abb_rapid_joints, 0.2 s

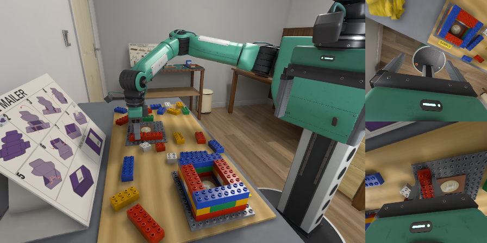R joints 106 52 -121 93 -81 72 -124, 623 -359 40, 1 -1 -100, -32 -95 0, 30. L joints 108 40 -83 118 -69 100 -99, 454 133 259, 0 0 -100, 0 -100 0, 110. Torso joints 520. Base. Camera 799 264 389, -47 -77 -42, -86 51 3
T_ROB_R: MoveAbsJ [106.2,51.6,-120.9,92.7,-81.1,71.6,-124.1], vmax, fine, tool0;
T_ROB_R: g_MoveTo 30.3;
T_ROB_L: MoveAbsJ [107.7,39.6,-82.6,117.9,-69.1,99.7,-99.0], vmax, fine, tool0;
T_ROB_L: g_MoveTo 110.0;
Set_torso [520.4];
Set_base [0.0,0.0,0.0];

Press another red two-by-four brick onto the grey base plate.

T_ROB_R: MoveAbsJ [105.9,51.6,-120.9,92.7,-81.2,71.3,-124.0], vmax, fine, tool0;
T_ROB_R: g_MoveTo 20.3;
T_ROB_L: MoveAbsJ [107.6,39.6,-82.7,117.9,-69.1,99.7,-99.0], vmax, fine, tool0;
Set_base [-0.1,0.0,0.0];
